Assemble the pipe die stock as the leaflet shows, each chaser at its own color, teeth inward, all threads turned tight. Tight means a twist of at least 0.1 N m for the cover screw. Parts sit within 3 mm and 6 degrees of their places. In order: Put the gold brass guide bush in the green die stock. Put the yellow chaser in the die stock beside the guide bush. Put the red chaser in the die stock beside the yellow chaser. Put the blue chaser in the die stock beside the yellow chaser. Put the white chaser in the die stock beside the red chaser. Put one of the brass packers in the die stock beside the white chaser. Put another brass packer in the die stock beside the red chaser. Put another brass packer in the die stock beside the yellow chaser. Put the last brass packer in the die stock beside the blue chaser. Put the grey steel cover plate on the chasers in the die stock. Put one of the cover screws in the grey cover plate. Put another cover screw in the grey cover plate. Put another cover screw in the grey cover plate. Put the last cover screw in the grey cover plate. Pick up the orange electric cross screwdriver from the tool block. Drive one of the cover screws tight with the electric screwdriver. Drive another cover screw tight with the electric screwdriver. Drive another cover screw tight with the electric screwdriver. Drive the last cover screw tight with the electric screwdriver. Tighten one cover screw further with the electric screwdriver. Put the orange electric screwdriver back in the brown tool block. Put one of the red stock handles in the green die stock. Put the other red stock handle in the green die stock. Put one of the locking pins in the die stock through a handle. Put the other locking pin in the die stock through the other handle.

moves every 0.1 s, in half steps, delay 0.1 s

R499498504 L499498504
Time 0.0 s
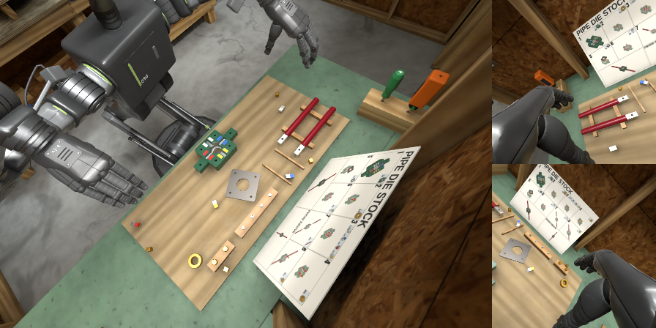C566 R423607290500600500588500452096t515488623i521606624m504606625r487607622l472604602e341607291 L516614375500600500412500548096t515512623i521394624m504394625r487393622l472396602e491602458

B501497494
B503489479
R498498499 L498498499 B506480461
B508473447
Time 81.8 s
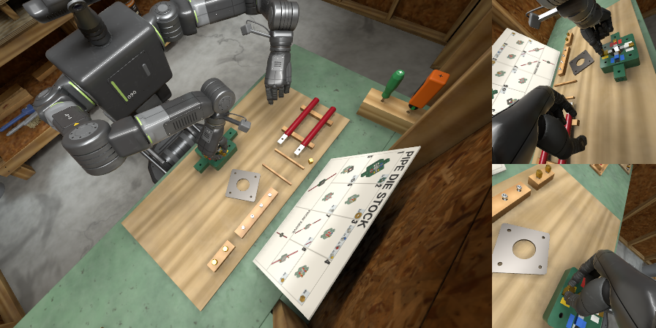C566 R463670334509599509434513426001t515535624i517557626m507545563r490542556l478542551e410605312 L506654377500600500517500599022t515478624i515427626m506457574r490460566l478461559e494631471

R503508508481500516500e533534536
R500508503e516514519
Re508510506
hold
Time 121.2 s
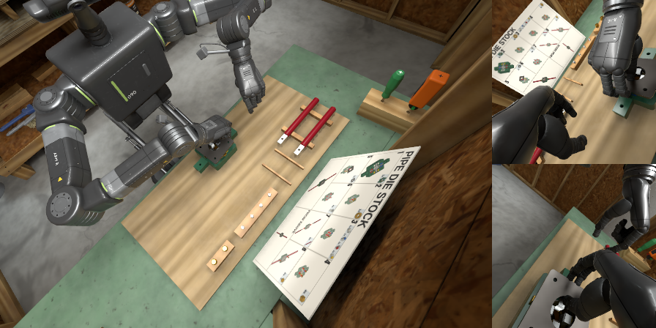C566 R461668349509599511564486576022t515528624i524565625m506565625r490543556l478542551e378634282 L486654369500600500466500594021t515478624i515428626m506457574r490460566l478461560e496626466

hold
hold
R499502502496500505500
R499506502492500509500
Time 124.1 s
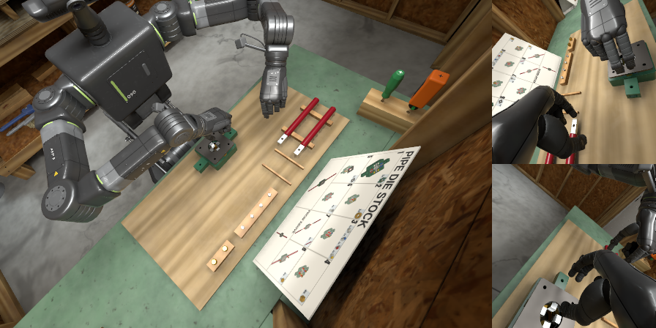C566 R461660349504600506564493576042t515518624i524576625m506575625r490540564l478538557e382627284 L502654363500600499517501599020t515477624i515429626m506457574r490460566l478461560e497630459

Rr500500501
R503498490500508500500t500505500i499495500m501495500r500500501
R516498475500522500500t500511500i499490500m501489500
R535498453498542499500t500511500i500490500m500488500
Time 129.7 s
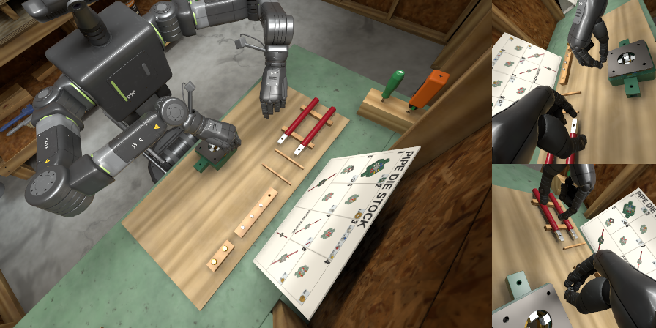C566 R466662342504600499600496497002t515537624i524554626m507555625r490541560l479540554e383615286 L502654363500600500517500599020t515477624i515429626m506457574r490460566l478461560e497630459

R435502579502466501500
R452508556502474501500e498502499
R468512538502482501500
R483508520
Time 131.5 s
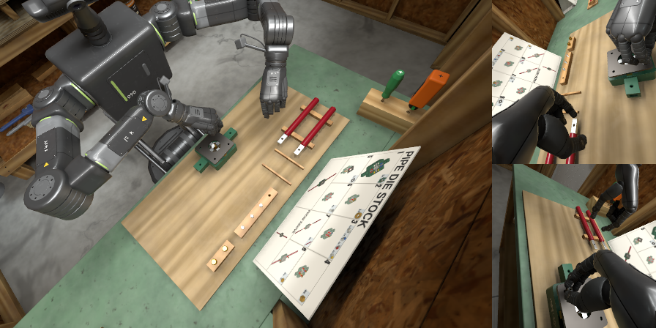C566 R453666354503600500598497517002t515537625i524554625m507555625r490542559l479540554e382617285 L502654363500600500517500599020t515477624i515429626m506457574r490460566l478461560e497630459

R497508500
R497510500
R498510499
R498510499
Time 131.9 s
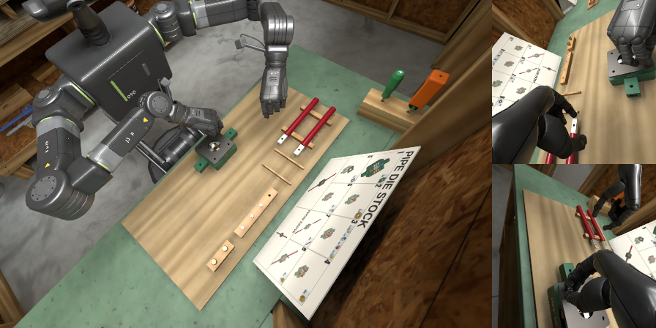C566 R453667354503600500598497517002t515537625i524554625m507555625r490542559l479540554e382618284 L502654363500600500517500599020t515477624i515429626m506457574r490460566l478461560e497630459

hold
R497498500
hold
hold
hold
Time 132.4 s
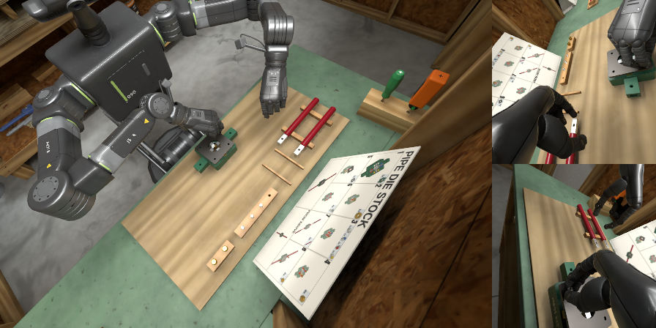C566 R453668354503600500598497517002t515537625i524554625m507555625r490542559l479540554e382619284 L502654363500600500517500599020t515477624i515429626m506457574r490460566l478461560e497630459

hold
hold
R497500500
R497502500
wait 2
Rt500503499i500499500m500499500
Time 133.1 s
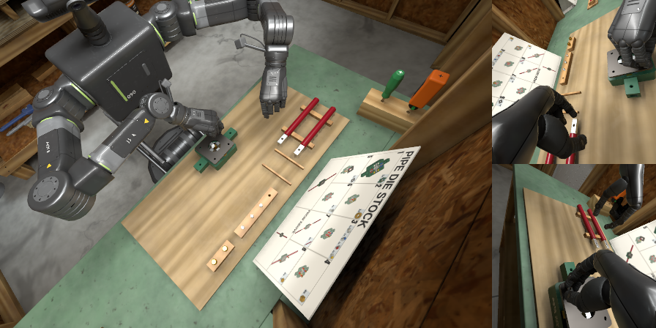C566 R453668354503600500598497517002t515537625i524554625m507555625r490542559l479540554e382619284 L502654363500600500517500599020t515477624i515429626m506457574r490460566l478461560e497630459

R497498500t501500500i500499500m500499500
R497496500t500499500i500501500m500501500
R498492499t500498500i500501499m500501499
R500478497t500497500i500502500m500502500
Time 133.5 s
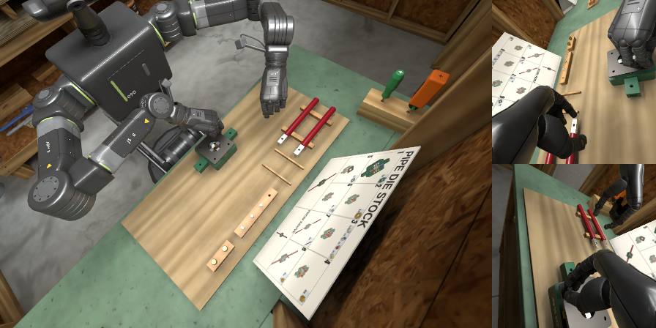C566 R453668354503600500598497517005t515536625i524555625m507556625r490542559l479540554e382619285 L502654363500600500517500599020t515477624i515429626m506457574r490460566l478461560e497630459

R503464490498506499500t500497500i500503500m500503500
R521462463498516499500t500496500i500506500m500506500r500500502l500500502
R540470432500528500500m500504500r500500503l500500503
R559482400501538498500t500499499r500500504e488496495
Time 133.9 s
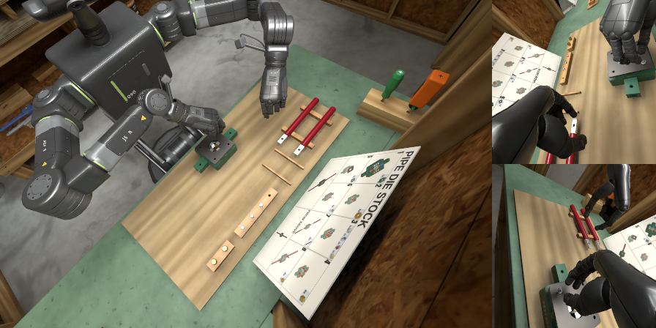C566 R458662348504600500600497508014t515532625i524560625m507561625r490542561l478540555e381616284 L502654363500600500517500599020t515477624i515429626m506457574r490460566l478461560e497630459

R566492388501542498500e494498498
R569496382500544500500r500500502l500500502e502498501
R570496384500546500500r500500502
R570498384498546499500
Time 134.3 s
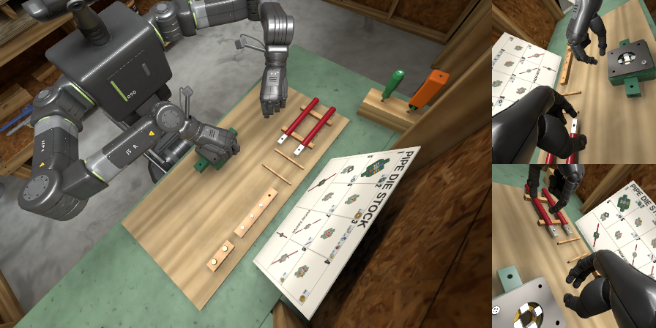C566 R471661326503600500598497479015t515532624i524561625m507562625r490542564l478540558e381615284 L502654363500600500517500599020t515477624i515429626m506457574r490460566l478461560e497629459

R570500384498546499500r500499501l500499501
R570500384498544499500r500499501e538502520
R566500388498542499500e543502524
R557502402498538499500r500499501l501499501e542504525
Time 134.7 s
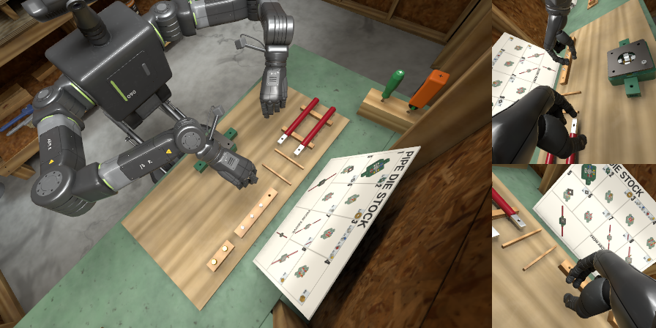C566 R485661304503600499588497452015t515532624i524561625m507562625r490541565l478539559e387616288 L502654363500600500517500599020t515477624i515429626m506457574r490460566l478461560e497630459

R547508420498532499500e543508526
R534516442498524499500
R521522463497518497500
R510516482
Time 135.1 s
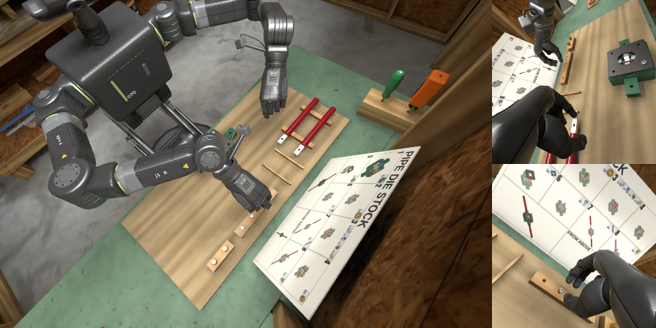C566 R493664291502600498578497437015t515532624i524561625m507562625r490540566l479539560e394618292 L502654363500600500517500599020t515477624i515429626m506457574r490460566l478461560e497630459

R502506494498504499500
hold
hold
R497520503
R497540503
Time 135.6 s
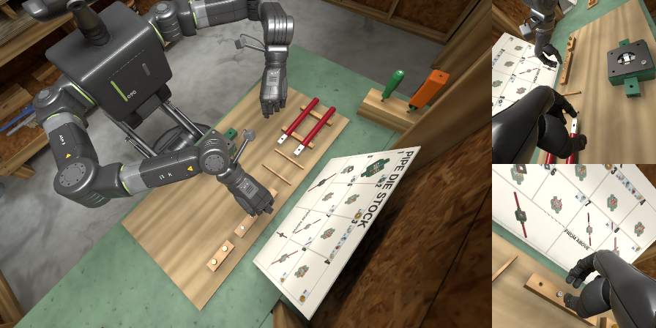C566 R493665290503600497577496436015t515532624i524561625m507562625r490540566l479539560e394619292 L502654363500600500517500599020t515477624i515429626m506457574r490460566l478461560e497630459

R496554502
R496544499
R496526499
hold
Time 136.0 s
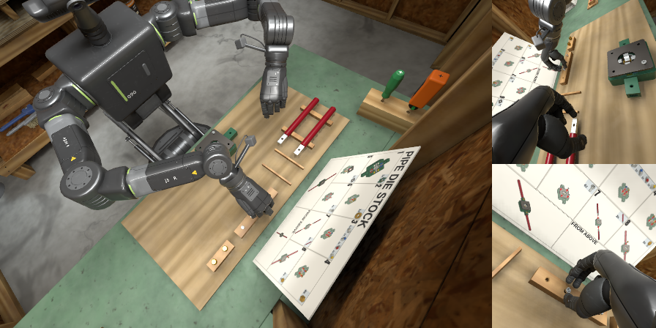C566 R493675291503600497577496436015t515532624i524561625m507562625r490540566l479539560e394624292 L502654363500600500517500599020t515477624i515429626m506457574r490460566l478461560e497630459

hold
hold
Rt500502500i500498500m500497500
Rt500504500i500496500m500495500
Ri500495500
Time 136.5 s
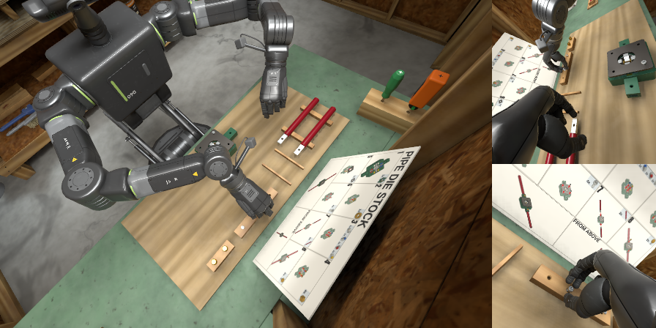C566 R493675291503600497577496436011t515533624i524560625m507559625r490540566l479539560e394624292 L502654363500600500517500599020t515477624i515429626m506457574r490460566l478461560e497630459

Rt500504500i500495500m500495500
Rt500499500i499495500m500495500
R497500500i499495500m500495500
Ri500494500m500498500
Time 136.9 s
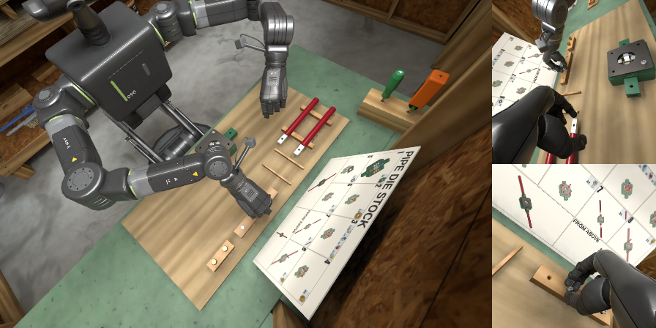C566 R493675291503600497577496436006t515534624i524555626m507554626r490540566l479539560e394624292 L502654363500600500517500599020t515477624i515429626m506457574r490460566l478461560e497630459

Rt501506499i500499499m499499499r500500499l500501499
Rt501509498i499500499r500500497l500500497
Rt501510498i499499499m500498499
Rt500507498i499497499r500500497l500500497
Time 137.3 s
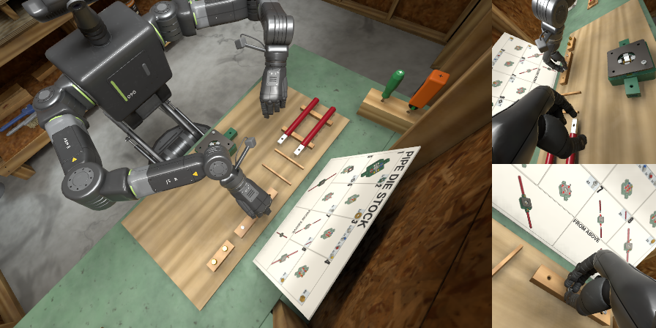C566 R493675291503600497577496436003t515536624i524555626m506554625r491540564l479539558e394624292 L502654363500600500517500599020t515477624i515429626m506457574r490460566l478461560e497630459

Rm500497499r500500497l501501497
hold
Rr499501498l500501498
R497488500
R497468500
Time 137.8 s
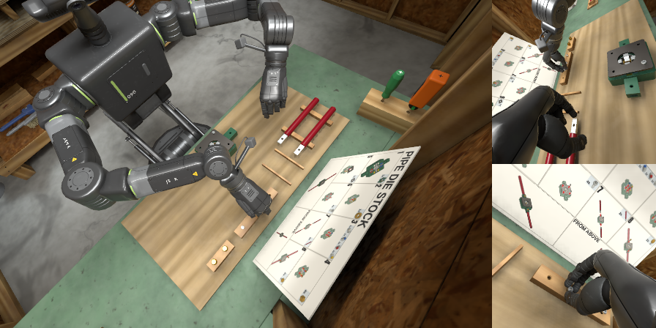C566 R493675291503600497577496436003t515536624i524554626m506553625r490540560l479540554e394624292 L502654363500600500517500599020t515477624i515429626m506457574r490460566l478461560e497630459

R492444512500492500500r500501499e494470498
R481430534500478500500e479462490
R466440568500462500500e466470481
R453462599500452500500e461484478
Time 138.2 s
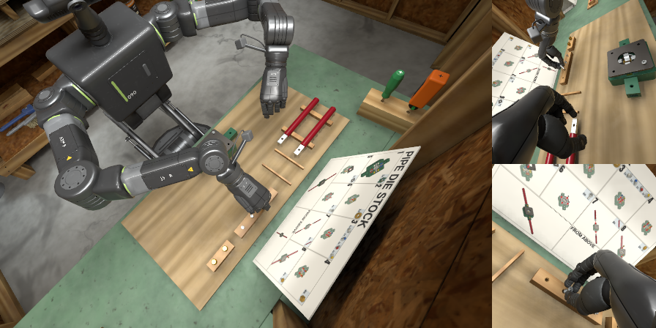C566 R491665295503600498582496443002t515536624i524554626m506553625r490541559l478540554e391618290 L502654363500600500517500599020t515477624i515429626m506457574r490460566l478461560e497630459

R443484617500446500500e460496476
R440494623502442501500e469502481
R442496624502442501500e475500486
R442500624502444501500
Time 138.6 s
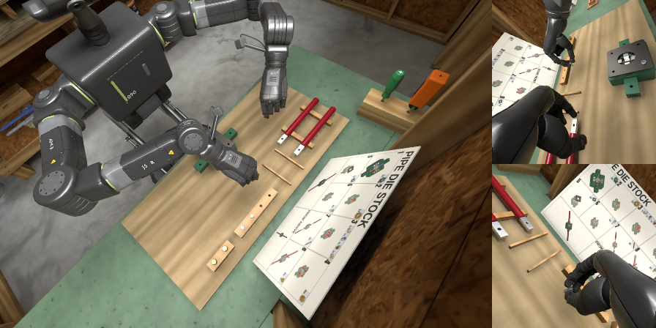C566 R481662317504600498597496475002t515536624i524554626m506553625r490541559l478540554e384617286 L502654363500600500517500599020t515477624i515429626m506457574r490460566l478461560e497630459

R447500615503448500500
R453502599503454500500
R462504578502464501500
R472508555502474501500
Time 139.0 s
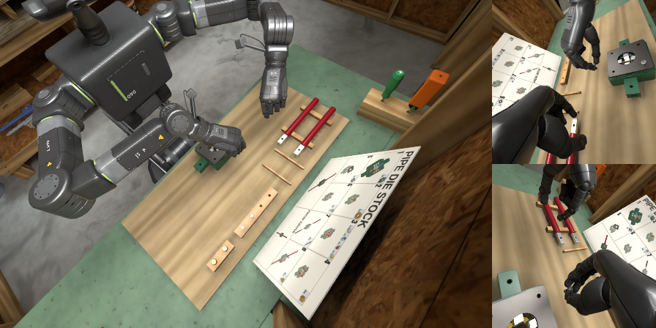C566 R471662338504600500600496508002t515536624i524554626m506553625r490541559l478540554e384618285 L502654363500600500517500599020t515477624i515429626m506457574r490460566l478461560e497630459

R483510533502484501500
R491506516
R496500505
hold
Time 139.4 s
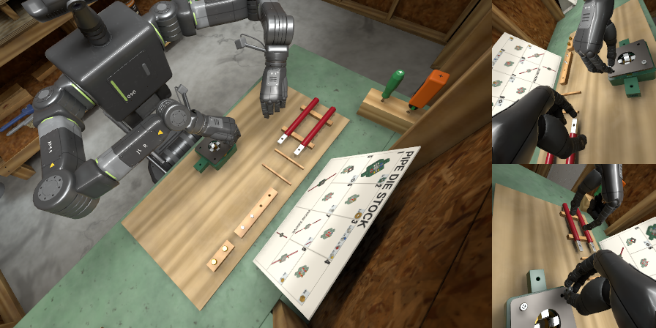C566 R469664344503600501598497518002t515536624i524554626m506553625r490541559l478540554e384619286 L502654363500600500517500599020t515477624i515429626m506457574r490460566l478461560e497630459

hold
R496500499
R491502498
R488504495
R488504495e491496495
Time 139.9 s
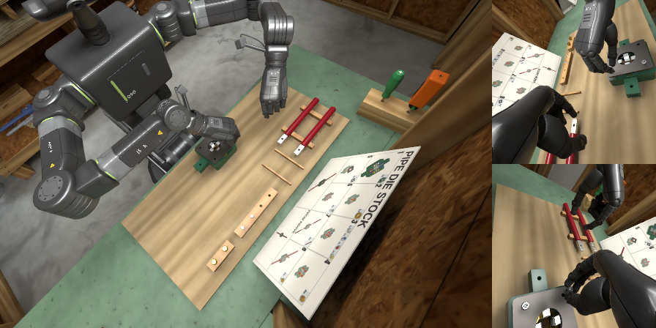C566 R468665343503600501598497518002t515536624i524554626m506553625r490541559l478540554e383620285 L502654363500600500517500599020t515477624i515429626m506457574r490460566l478461560e497630459

hold
R496500499
R497500500
R497502500
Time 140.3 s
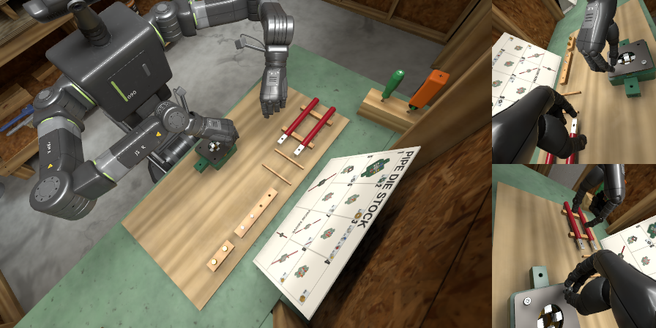C566 R467665343503600501598497518002t515536624i524554626m506553625r490541559l478540554e383619285 L502654363500600500517500599020t515477624i515429626m506457574r490460566l478461560e498630459

R497502500
R497502500
R497506500t500505499i499496498
R497508500
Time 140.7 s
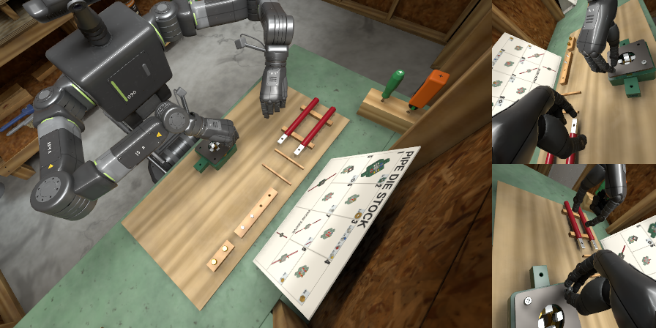C566 R467666343503600501598497518002t515536624i524554626m506553625r490541559l478540554e383620285 L502654363500600500517500599020t515477624i515429626m506457574r490460566l478461560e498630459

R498510499
R498510499
R497508500
R497504500
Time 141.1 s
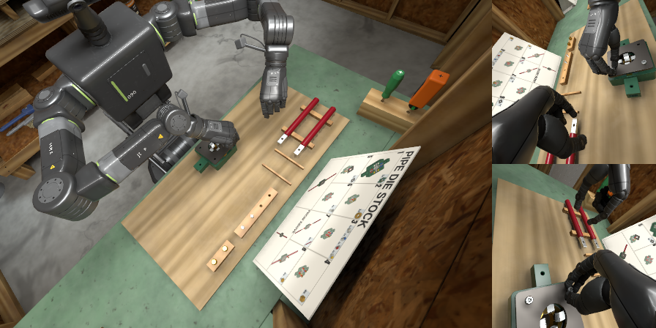C566 R467668343503600501598497518002t514536624i524554625m506553625r490541559l478540554e383621285 L502654363500600500517500599020t515477624i515429626m506457574r490460566l478461560e498630459

R497498500
hold
hold
hold
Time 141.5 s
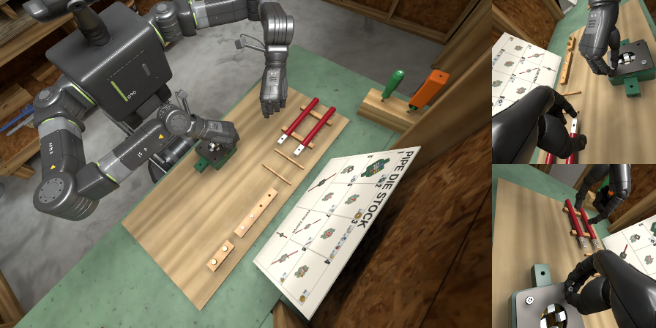C566 R467668343503600501598497518002t514536624i524554625m506553625r490541559l478540554e383621285 L502654363500600500517500599020t515477624i515429626m506457574r490460566l478461560e497630459

hold
hold
R497500500
hold
R497502500
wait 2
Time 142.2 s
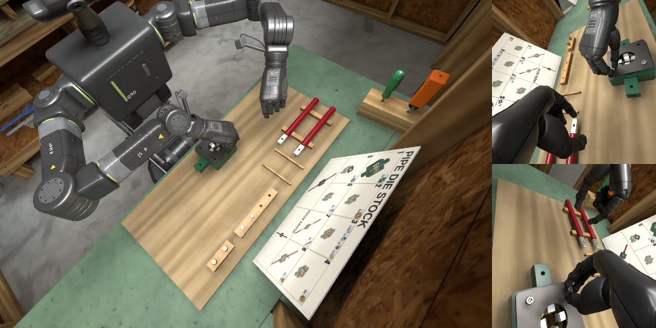C566 R467668343503600501598497518002t514536624i524554625m506553625r490541559l478540554e383621285 L502654363500600500517500599020t515477624i515429626m506457574r490460566l478461560e498630459

R497500500t501503499i500498499m500499499
R497498500t500499500i500499500m500499500
R497496500i500501500m500501500
R498490499t500498500i500502500m500502500
R498476496498502499500t500498500i500503500m500503500
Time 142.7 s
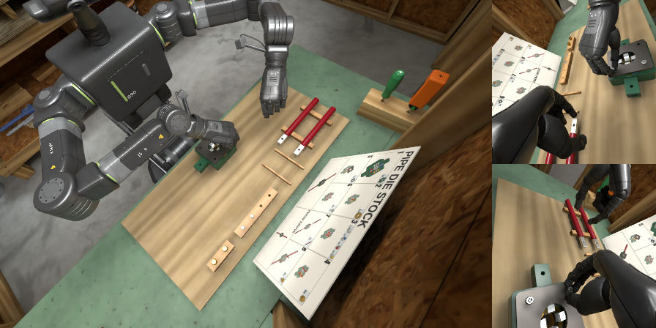C566 R467668343503600501598497518004t514535624i524555625m506554626r490541559l478540554e383621285 L502654363500600500517500599020t515477624i515429626m506457574r490460566l478461560e498630459

R500462487500506497500t500497500i500503500m500503500
R511462457500520497500t501496500i500505500m500506500r500500502l500500502
R523470420500534500500t501498500r500498503l500499504
R534482387500546500500i500503500m500504500r500498503e484486494
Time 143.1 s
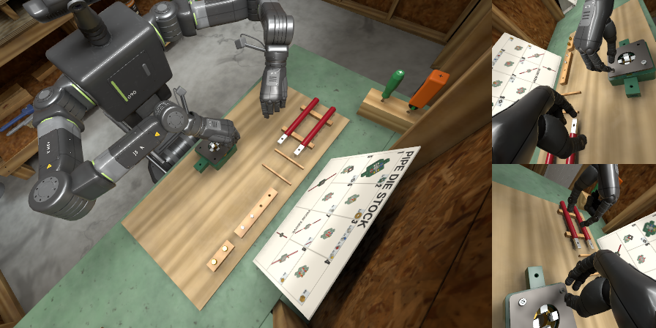C566 R469662338504600500599496509013t514532624i524559625m506559625r490541560l478540555e381618284 L502654363500600500517500599020t515477624i515429626m506457574r490460566l478461560e498630459

R538492372500550500500r500499503l501499503
R539496365500554500500
R539498365500554500500i500501500r500500502l501500502
R539498368498554499500r500500502l500500501
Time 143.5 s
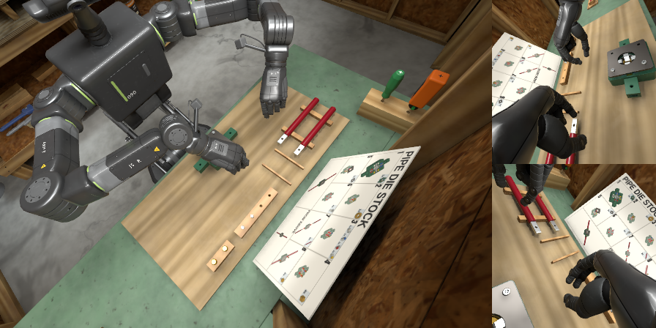C566 R476661314503600500597497476015t514531624i524561625m506562625r490540564l479539559e380617284 L502654363500600500517500599020t515477624i515429626m506457574r490460566l478461560e498630459

R538500372498552499500e522498511
R534504387498546499500r500501501
R528508403498540499500
R519516435497530500500
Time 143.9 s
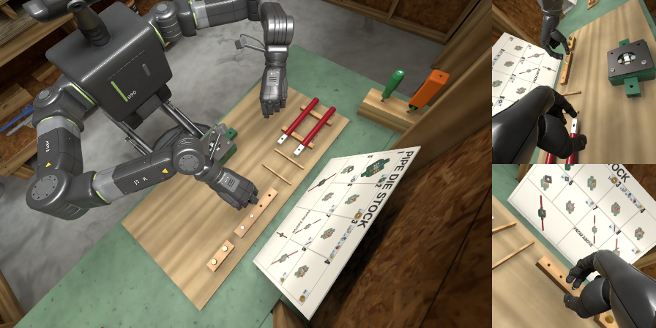C566 R484662290503600499584497446016t514531624i524562625m506562625r490540566l479539560e384618286 L502654363500600500517500599020t515477624i515429626m506457574r490460566l478461560e498630459

R512522458497522500500
R504516480
R501506493498504499500
hold
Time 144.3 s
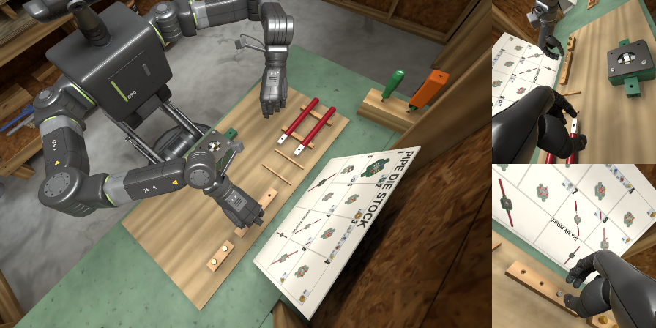C566 R486665282502600498577497436016t514531624i524562625m506562625r490540566l479539560e387619287 L502654363500600500517500599020t515477624i515429626m506457574r490460566l478461560e497630459

hold
hold
R496520502
R496542502
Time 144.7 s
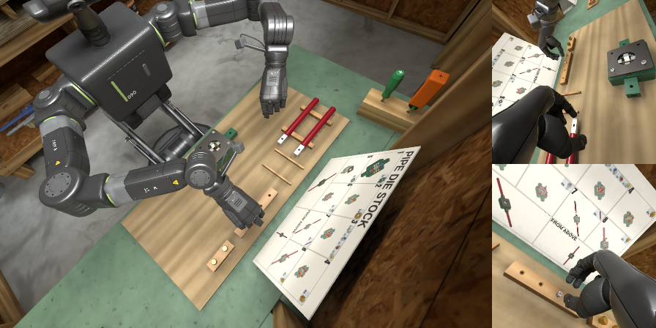C566 R486666282503600497577496436016t514531624i524562625m506562625r490540566l479539560e387620287 L502654363500600500517500599020t515477624i515429626m506457574r490460566l478461560e497630459

R496554502
R497544500
R497526503e502508501
hold
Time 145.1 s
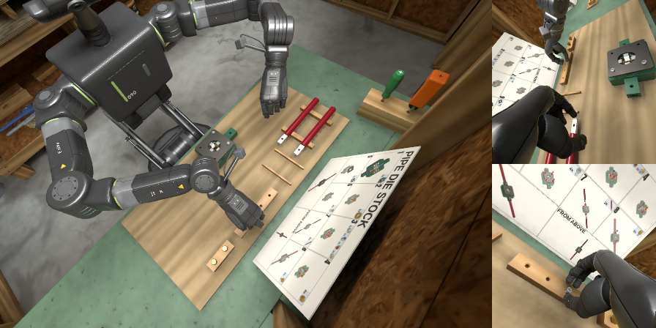C566 R486675282503600497577496436015t514531624i524562625m506562625r490540566l479539560e387624287 L502654363500600500517500599020t515477624i515429626m506457574r490460566l478461560e497630459

hold
hold
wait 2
Rt501503500i500498500m500497500
Rt501505500i500496500m500495500
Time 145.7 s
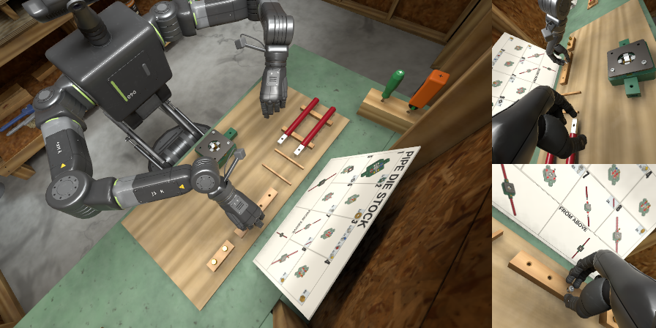C566 R486675283503600497577496436015t515532624i524562625m506561625r490540566l479539560e387623287 L502654363500600500517500599020t515477624i515429626m506457574r490460566l478461560e497630459

hold
Rt500504500i500495500m500495500
Rt500499500i500495500m500495500
Ri500495500m500495500
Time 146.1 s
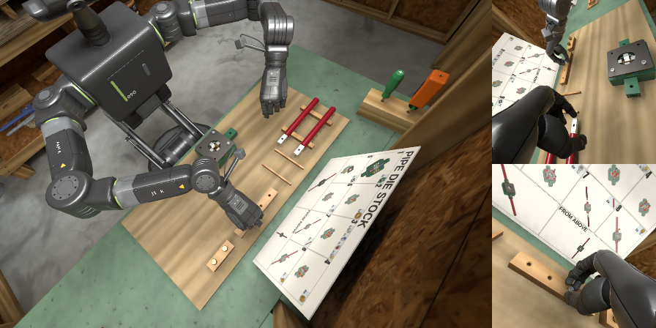C566 R486675283503600497577496436006t515535625i524557625m506555625r490540566l479539560e387623287 L502654363500600500517500599020t515477624i515429626m506457574r490460566l478461560e497630459

Ri499495500m500501500
Rt500503499i499500499m500499499
R497500500t500509498i499499499m500498499r500500498l500500499
Rt500508498r500500497l501500497
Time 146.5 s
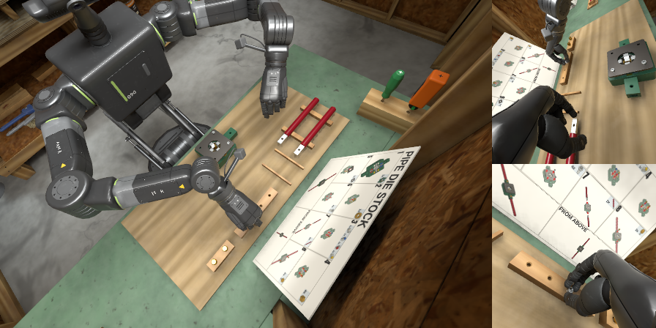C566 R486675283503600497577496436005t515535624i523554625m506554625r490540566l479539559e387623287 L502654363500600500517500599020t515477624i515429626m506457574r490460566l478461560e497630459

Rt500505499
Rr500500497l501500497
Ri500498499l500501498
Rt500505499r500501498
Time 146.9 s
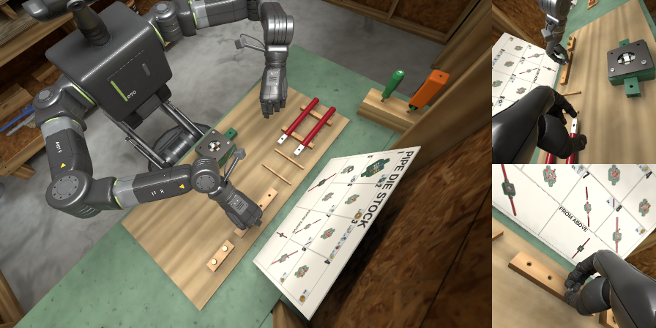C566 R486675283503600497577496436004t515535624i524554625m506554625r490540562l479539556e387623287 L502654363500600500517500599020t515477624i515429626m506457574r490460566l478461560e497630459

Rr500501498l500501499
Rm500497499l500501498
R497488497t500506498r499501498
R497466497
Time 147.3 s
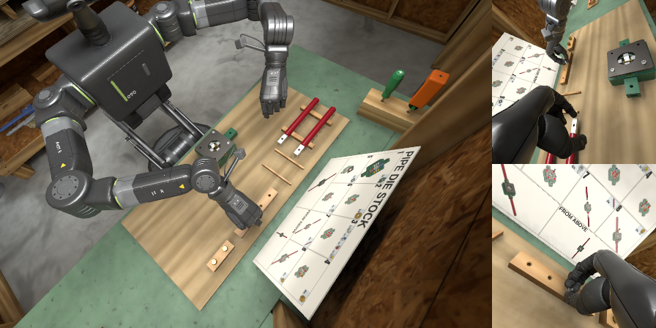C566 R486675283502600497577496436003t515535624i524554625m507554625r490541560l479541554e387623287 L502654363500600500517500599020t515477624i515429626m506457574r490460566l478461560e497630459

R490444512501494498500
R474430533501482498500
R452440562500470500500
R433460588500460500500e443480475
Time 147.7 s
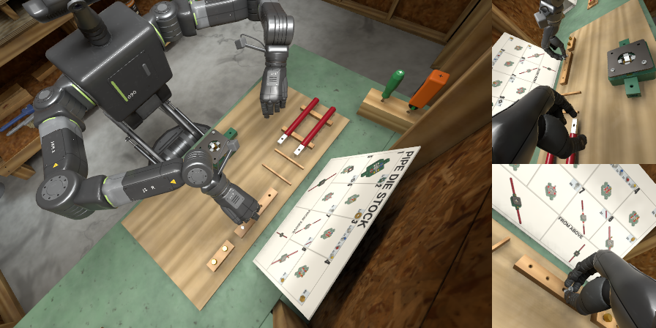C566 R482664288503600498583496444003t515536624i524554625m507554625r490542559l478541553e382619284 L502654363500600500517500599020t515477624i515429626m506457574r490460566l478461560e497630459

R423484605502456501500e440488475
R418494612502454501500e443496478
R416498615502452501500e452504483
R416498615502452501500e455502485
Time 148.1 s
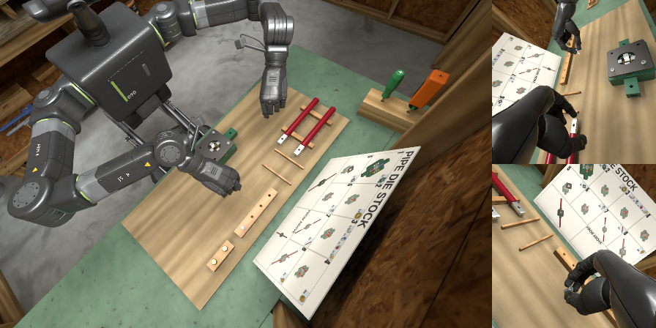C566 R467662309504600498596496471003t515536624i524554625m507554625r490542559l478541553e371617280 L502654363500600500517500599020t515477624i515429626m506457574r490460566l478461560e498630459

R417500616502452501500e462498489
R418500614502454501500
R423500605502458501500
R435502589502464501500
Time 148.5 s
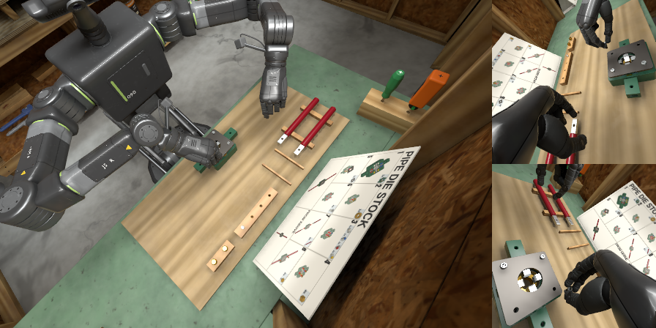C566 R452662330504600499600496501003t515536624i524554625m507554625r490542559l478541553e365617278 L502654363500600500517500599020t515477624i515429626m506457574r490460566l478461560e497630459

R447506571502470501500t500504499m499496498
R463510553502478501500
R477510530502486501500
R490504515
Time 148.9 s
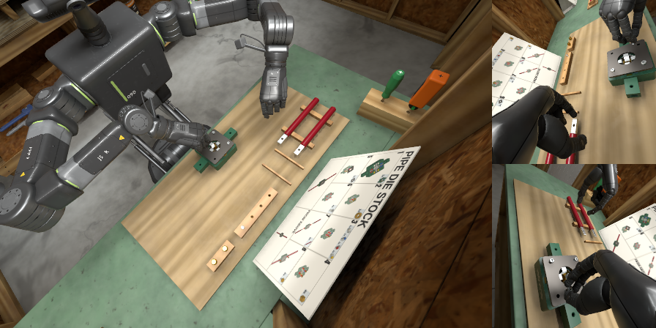C566 R444664341504600500599496516002t516536624i524554625m506553625r490542559l478541553e365618278 L502654363500600500517500599020t515477624i515429626m506457574r490460566l478461560e497630459

hold
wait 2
R497498500
R494502498
R490504497
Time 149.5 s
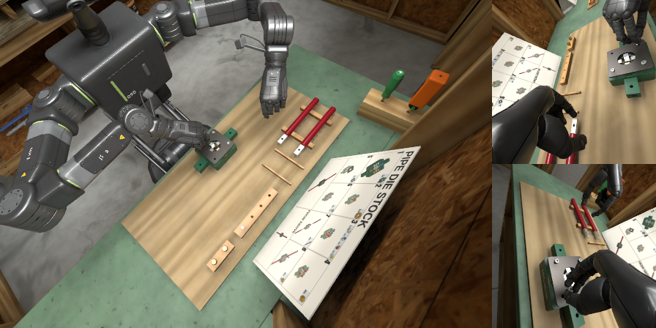C566 R444664341503600501598497517002t516536624i524554625m506553625r490542559l478541553e365619278 L502654363500600500517500599020t515477624i515429626m506457574r490460566l478461560e497630459

R488506495
hold
R496502499
R497502500e498498499
